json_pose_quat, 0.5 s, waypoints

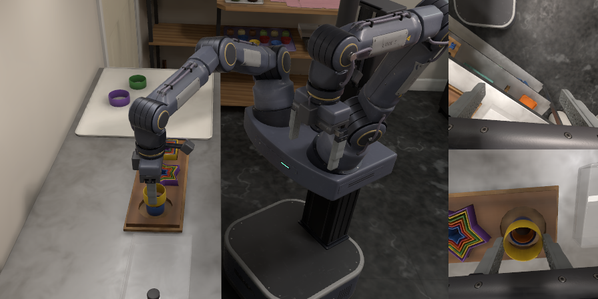R 621 65 80, 0 0 -100, 52 85 0, 55. L 372 328 291, 0 0 -100, 0 100 0, 110. Base. Camera 953 841 833, -46 -66 -60, -84 54 4
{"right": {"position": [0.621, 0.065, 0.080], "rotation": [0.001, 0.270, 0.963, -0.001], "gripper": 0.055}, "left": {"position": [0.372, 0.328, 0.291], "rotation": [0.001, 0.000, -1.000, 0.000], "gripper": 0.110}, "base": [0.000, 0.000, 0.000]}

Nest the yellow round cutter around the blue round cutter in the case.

{"right": {"position": [0.620, 0.065, 0.054], "rotation": [0.000, 0.270, 0.963, -0.001], "gripper": 0.050}, "left": {"rotation": [0.000, 0.000, -1.000, 0.000]}, "base": [0.000, 0.000, 0.001]}
